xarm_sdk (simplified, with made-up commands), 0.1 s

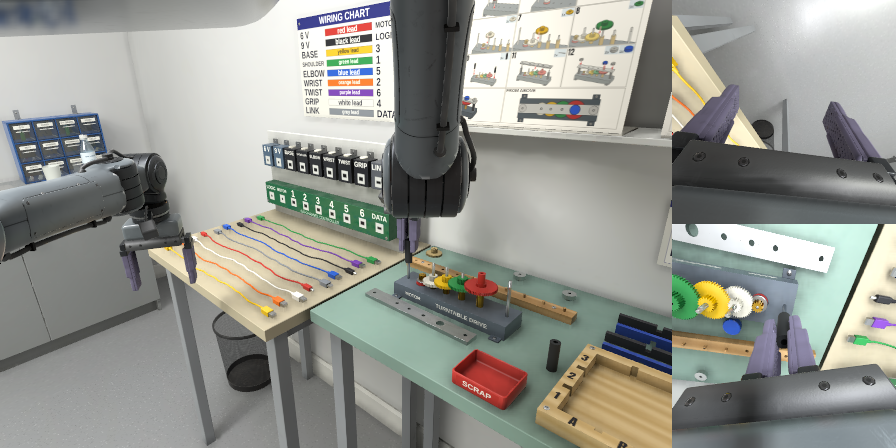R 506 -393 893, -1 0 -100, 60 80 0, 14. L 481 108 896, 0 0 -100, 0 100 0, 94. Base. Camera -295 -109 1261, 93 -15 -35, -18 -98 -5
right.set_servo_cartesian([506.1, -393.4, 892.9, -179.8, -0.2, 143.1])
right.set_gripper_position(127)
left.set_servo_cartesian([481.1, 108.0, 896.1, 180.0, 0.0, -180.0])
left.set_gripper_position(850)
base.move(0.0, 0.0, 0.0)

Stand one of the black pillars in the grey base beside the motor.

right.set_servo_cartesian([506.1, -393.4, 867.9, -179.9, -0.1, 143.0])
right.set_gripper_position(0)
base.move(0.1, 0.0, 0.0)
